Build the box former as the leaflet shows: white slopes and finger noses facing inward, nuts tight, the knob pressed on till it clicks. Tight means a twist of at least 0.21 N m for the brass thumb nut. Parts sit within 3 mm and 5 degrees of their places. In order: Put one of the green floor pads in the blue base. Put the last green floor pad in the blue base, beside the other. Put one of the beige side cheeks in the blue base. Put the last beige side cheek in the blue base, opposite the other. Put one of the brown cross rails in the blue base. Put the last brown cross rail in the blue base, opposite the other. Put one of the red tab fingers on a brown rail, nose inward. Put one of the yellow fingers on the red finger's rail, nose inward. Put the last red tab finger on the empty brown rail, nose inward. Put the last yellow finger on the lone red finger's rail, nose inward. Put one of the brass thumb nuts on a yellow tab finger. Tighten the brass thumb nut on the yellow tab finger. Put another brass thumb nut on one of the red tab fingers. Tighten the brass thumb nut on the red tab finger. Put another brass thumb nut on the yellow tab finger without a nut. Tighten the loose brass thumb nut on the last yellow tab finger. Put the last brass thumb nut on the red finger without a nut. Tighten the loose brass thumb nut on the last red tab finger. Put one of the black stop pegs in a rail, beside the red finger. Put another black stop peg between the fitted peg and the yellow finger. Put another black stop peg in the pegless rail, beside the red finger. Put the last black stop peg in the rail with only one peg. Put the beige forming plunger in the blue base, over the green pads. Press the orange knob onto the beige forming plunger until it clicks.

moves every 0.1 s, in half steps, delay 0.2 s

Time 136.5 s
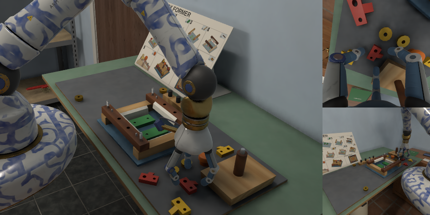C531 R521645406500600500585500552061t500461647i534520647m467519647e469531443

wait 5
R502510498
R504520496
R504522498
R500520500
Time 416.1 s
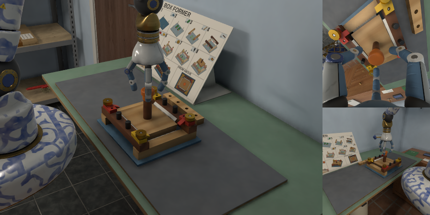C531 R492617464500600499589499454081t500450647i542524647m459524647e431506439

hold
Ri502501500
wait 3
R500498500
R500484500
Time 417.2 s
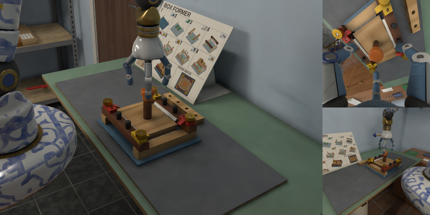C531 R492612464500600499589499454099t500442647i550529647m450529647e430505437

R450434470
R441452465
R439466463
R452478470
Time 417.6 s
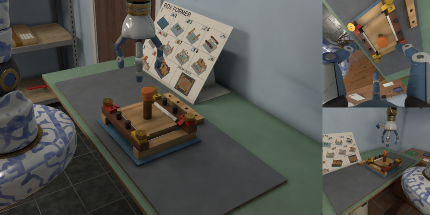C531 R484597459501600499589499454099t500442647i550529647m450529647e421501424

R468488479
R483496492
hold
hold
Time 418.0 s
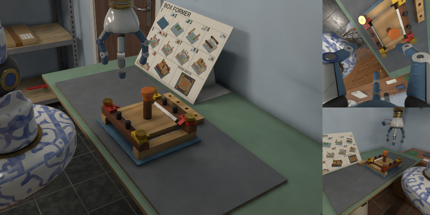C531 R475592453501600499589499454099t500442647i550529647m450529647e413499409

hold
hold
hold
hold
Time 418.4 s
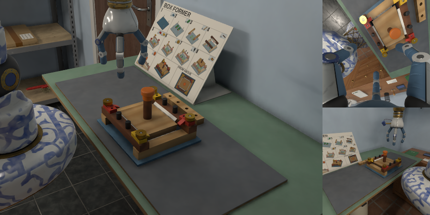C531 R475592453500600499589499454099t500442647i550529647m450529647e413499410

hold
hold
hold
hold
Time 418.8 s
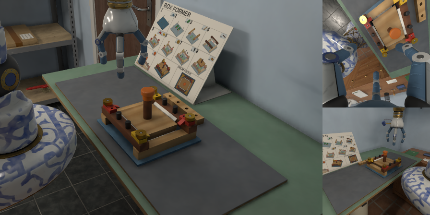C531 R475592453500600499589499454099t500442647i550529647m450529647e413499410

hold
hold
hold
hold
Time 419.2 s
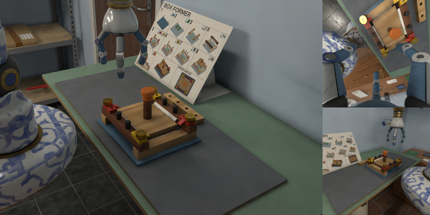C531 R475592453500600499589499454099t500442647i550529647m450529647e413499410

done
